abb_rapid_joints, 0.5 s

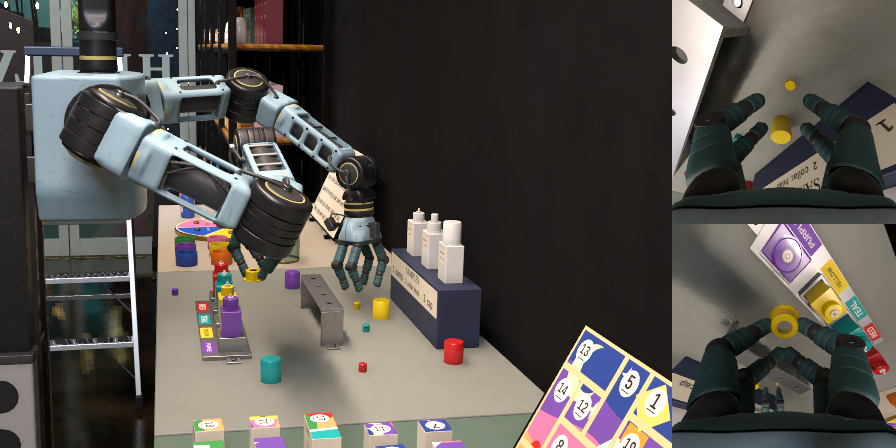R joints 62 21 -77 122 -115 102 139, 325 3 135, 5 7 -100, -71 71 1, 21, tips 18 -18 130, 19 19 131, -19 5 130, -19 -5 130. L joints 98 29 -125 80 -75 57 80, 544 167 63, 4 -7 -100, 80 59 -1, 39, tips 19 27 131, 19 -27 131, -19 -27 131, -19 27 131. Torso joints 796. Base. Camera 171 -1573 523, 18 97 -19, 98 -18 2
T_ROB_R: MoveAbsJ [62.0,21.2,-76.7,122.0,-114.9,101.6,139.0], vmax, fine, tool0;
T_ROB_R: g_MoveTo 20.8;
T_ROB_R: Set_thumb [18.3,-17.8,130.3];
T_ROB_R: Set_index [18.6,19.2,130.8];
T_ROB_R: Set_middle [-18.6,5.2,129.8];
T_ROB_R: Set_ring [-18.6,-5.2,129.8];
T_ROB_L: MoveAbsJ [98.4,29.5,-125.2,79.9,-74.6,56.7,80.3], vmax, fine, tool0;
T_ROB_L: g_MoveTo 38.6;
T_ROB_L: Set_thumb [18.6,27.4,131.3];
T_ROB_L: Set_index [18.6,-27.4,131.1];
T_ROB_L: Set_middle [-18.6,-26.9,131.2];
T_ROB_L: Set_ring [-18.6,27.4,131.1];
Set_torso [796.2];
Set_base [0.0,0.0,0.0];

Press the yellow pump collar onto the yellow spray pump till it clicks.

T_ROB_R: MoveAbsJ [66.3,8.8,-81.1,118.2,-112.8,101.6,148.3], vmax, fine, tool0;
T_ROB_R: g_MoveTo 5.9;
T_ROB_R: Set_thumb [18.3,-3.6,125.0];
T_ROB_R: Set_index [18.6,-3.3,121.2];
T_ROB_R: Set_middle [-18.6,-13.4,118.8];
T_ROB_R: Set_ring [-18.6,13.5,118.3];
T_ROB_L: MoveAbsJ [95.1,28.0,-125.6,76.1,-75.3,54.4,78.9], vmax, fine, tool0;
T_ROB_L: g_MoveTo 39.0;
T_ROB_L: Set_thumb [18.6,27.3,131.4];
T_ROB_L: Set_index [18.6,-27.7,131.4];
T_ROB_L: Set_middle [-18.6,-27.3,131.3];
T_ROB_L: Set_ring [-18.6,27.1,131.5];
